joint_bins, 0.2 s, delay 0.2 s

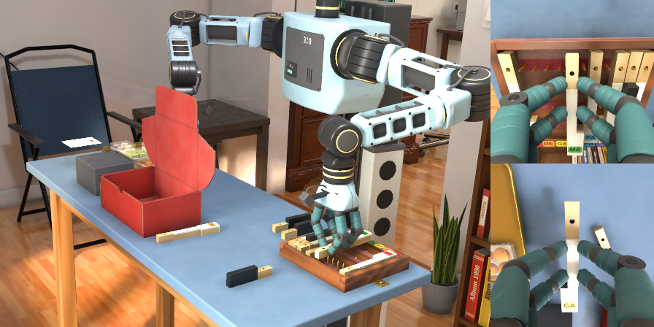R joints 93 41 -107 115 -95 75 151, 403 -119 71, 0 0 -100, -23 97 0, 8, tips 19 -11 131, 19 12 131, -19 12 131, -19 -11 131. L joints 104 109 -118 115 -100 81 -71, 299 487 53, -4 -1 -100, 18 -98 0, 7, tips 19 11 131, 19 -12 131, -19 -12 131, -19 12 130. Torso joints 681. Base. Camera 975 1488 595, -41 -86 -31, -91 42 3

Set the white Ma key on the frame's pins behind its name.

128 128 128 128 128 128 128 0 128 128 128 128 128 128 128 128 128 128 128 128 128 128 128 128 128 127 128 36 128 129 128 128 126 128 128 126 128 128 129 128 128 128 128 128
